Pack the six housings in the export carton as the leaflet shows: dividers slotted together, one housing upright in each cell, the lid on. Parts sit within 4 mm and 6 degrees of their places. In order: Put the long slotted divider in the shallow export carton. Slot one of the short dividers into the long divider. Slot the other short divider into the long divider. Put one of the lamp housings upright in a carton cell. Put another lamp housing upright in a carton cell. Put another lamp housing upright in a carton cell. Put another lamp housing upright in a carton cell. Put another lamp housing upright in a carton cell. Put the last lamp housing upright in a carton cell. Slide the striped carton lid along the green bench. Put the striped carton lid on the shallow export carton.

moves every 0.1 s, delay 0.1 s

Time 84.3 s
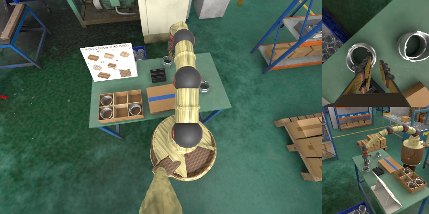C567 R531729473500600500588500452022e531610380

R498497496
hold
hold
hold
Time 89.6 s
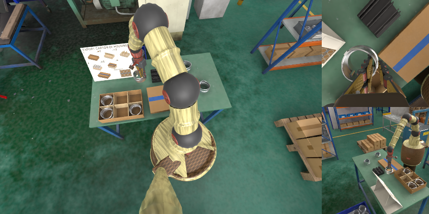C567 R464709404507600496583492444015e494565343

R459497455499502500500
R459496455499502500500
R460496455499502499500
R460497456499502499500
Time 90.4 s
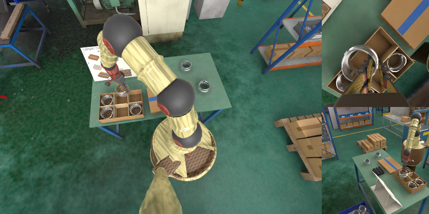C567 R432710370510599494580489441015e477563327

R483516481
R493515491
hold
R502499500500501501500
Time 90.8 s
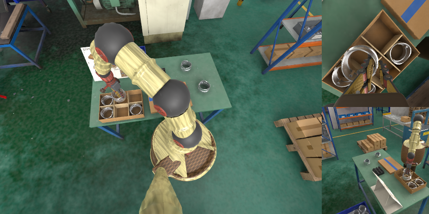C567 R427716365510599493579488440015e473567326

R503497500
hold
hold
hold
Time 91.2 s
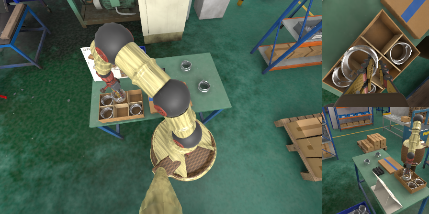C567 R427715365509599493579488440015e472567326

R502498501
hold
R503498501500500501500
hold
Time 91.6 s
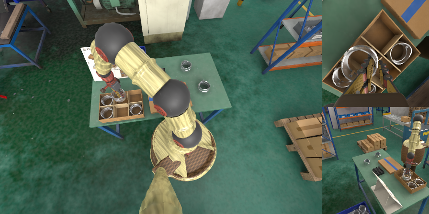C567 R427715365509599493579488440015e472567326

hold
hold
R500503500501501501500
R500508499501502501500
R501510499
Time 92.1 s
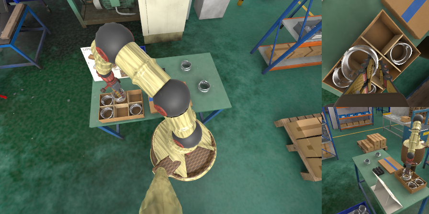C567 R427717365508599493579489439015e472568327

R501507500
R500503501
R499500501
R498499502
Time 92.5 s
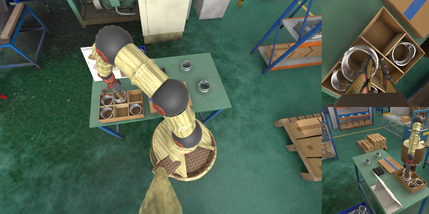C567 R426720365508599493578489438015e471570327

R499500501501500501500
R502505499503500504500
R505510497505500507500
R507514496505500507500
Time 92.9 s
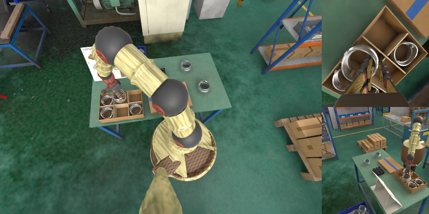C567 R426722365505600496578493438015e472570327

R506515497504500506500
R504519498
R502522500
R501524500
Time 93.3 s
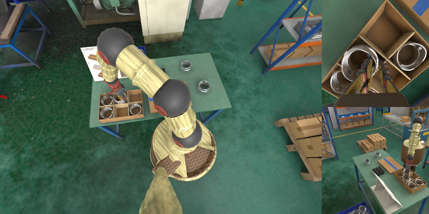C567 R427730365499600500578501438015e470573329

R501522500
R503515499
R502507499
hold
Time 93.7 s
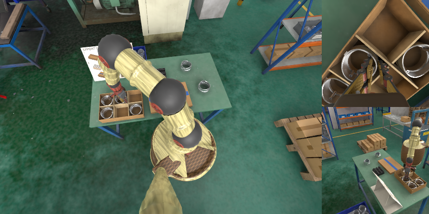C567 R428738364499600500579500438015e468579330

R502499499
hold
R501499500
hold
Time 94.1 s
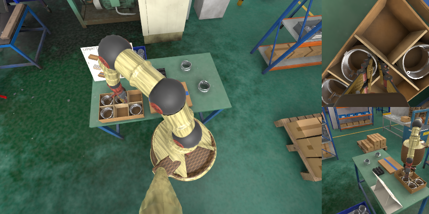C567 R427739364499600500579501438015e468579330

R501500500500500500510
R501500500500500500507
hold
hold
hold
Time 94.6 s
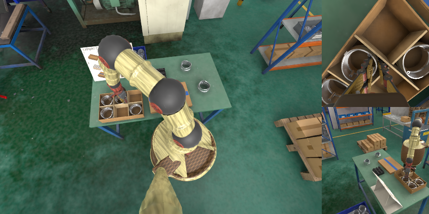C567 R427739365499600500579501438019e467579331

hold
R502491499
R502481499
R504467502
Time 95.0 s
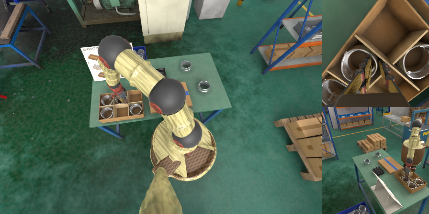C567 R427738364499600500579501438022e469577329

R510456506500499500500
R522457515500497500500
R536469524500494500500
R547485531499492499500
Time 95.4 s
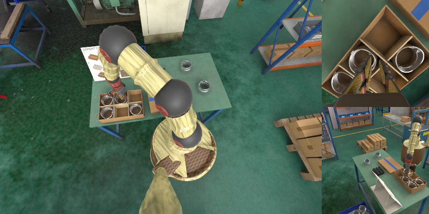C567 R433722368499600501580502440022e478566329

R550494534499492499500
R550498535500492499500
R550499533500492500500
R551500532500491500500
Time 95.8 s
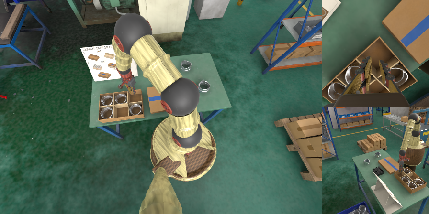C567 R451720381499600500586501450022e489564335

R552500533501491499500
R552500534501492499500
R551499534501492499500
R550499533500492500500
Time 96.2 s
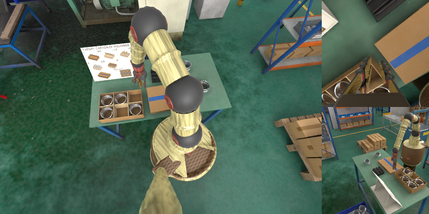C567 R471721394499600500592501460022e500565343

R550499533500491499500
R550500533500491499500
R550500534501492499500
R550499533501492499500
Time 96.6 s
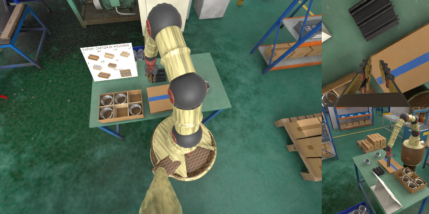C567 R491721408499600499596501472022e511568350

R550499533501492499500
R549499533501492499500
R549499533501492500500
R549499533501491500500
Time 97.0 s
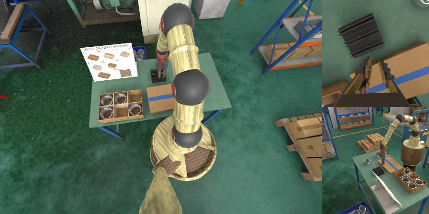C567 R511721421499600499598501482022e522572356

R549500532501491499500
R549499533501492499500
R549499532501492499500
R549498533501492499500
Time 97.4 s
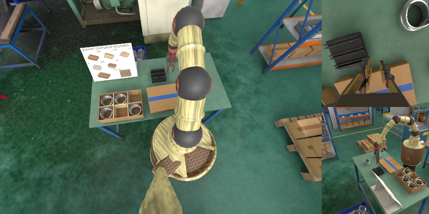C567 R531722434499600499600501494022e533578362

R549499532501492499500
R549499532501492499500
R549499532501491500500
R548499532501491500500
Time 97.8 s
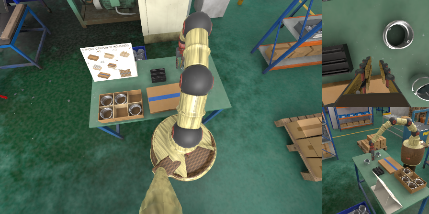C567 R550722448499600499600501506022e543587368

R548499532501492499500
R547502531501492499500
R544506529501493499500
R534512522501494499500
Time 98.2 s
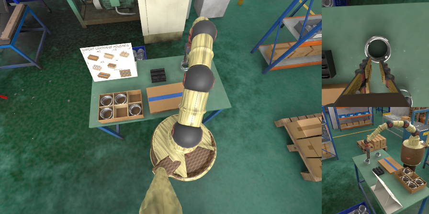C567 R569723461499600499598501518022e553600374

R520517512
R508515504
R501507499501500500500
hold
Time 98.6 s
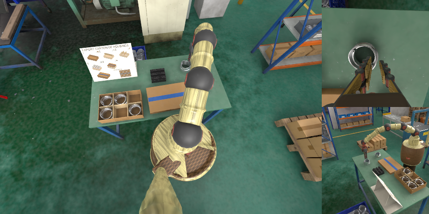C567 R577729465500600499598500522022e555609376

hold
R500498498
hold
hold
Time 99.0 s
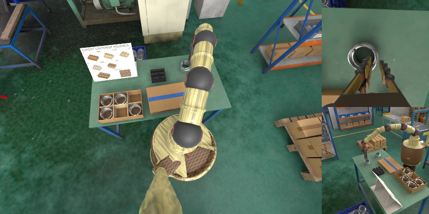C567 R577729466500600500598500522022e556609376

R499498498
R498497497
hold
hold
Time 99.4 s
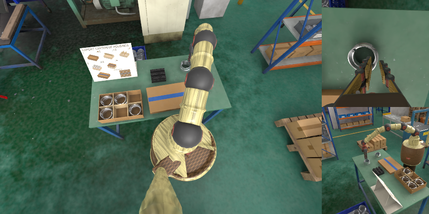C567 R577729465500600500598500522022e555608376

hold
R501504500500499500514
R501510502
R501514501
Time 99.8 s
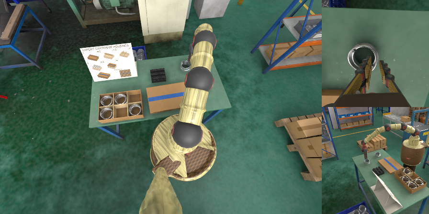C567 R577731466500600499597500522022e556611377

R500512500
R500510498
R500509497
R500509497
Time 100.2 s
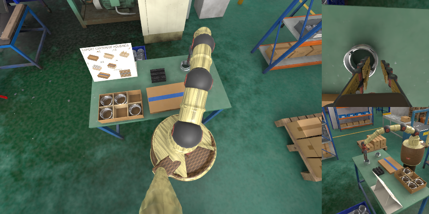C567 R577736466500600499597500522036e556615377

R500509498
hold
R500500499
hold
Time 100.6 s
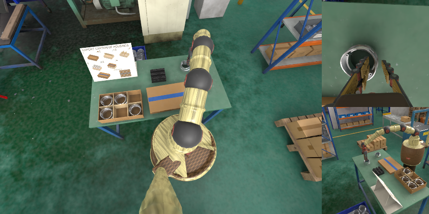C567 R577739466500600499597500522036e556617378

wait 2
R499498498
hold
R499498497
hold
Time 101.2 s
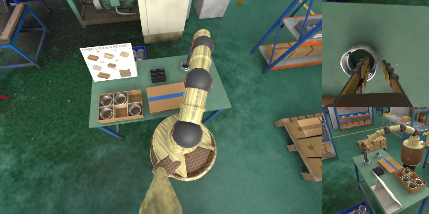C567 R577739466500600499597500522036e556617378

hold
hold
R500498498500500500464
hold
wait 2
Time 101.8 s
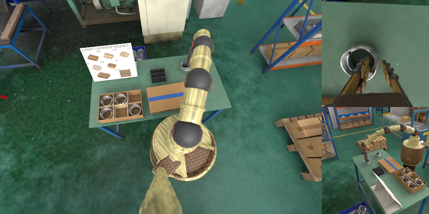C567 R577739466500600499597500522036e556617378

hold
hold
hold
hold
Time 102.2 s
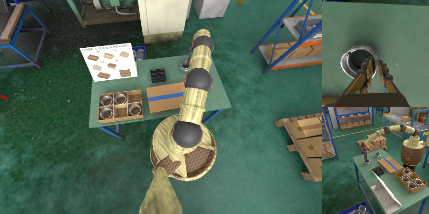C567 R577739466500600499597500522016e556617378

hold
hold
hold
hold
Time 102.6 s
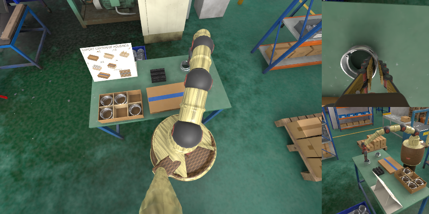C567 R577739466500600499597500523015e556617378

R499491499
R499481499
R499465499
R499451498
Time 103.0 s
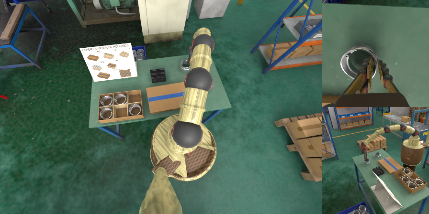C567 R577734466500600500597500522015e555612376

R493444494500499500500
R483446487500497501500
R470458478499495501500
R459472472499494501500
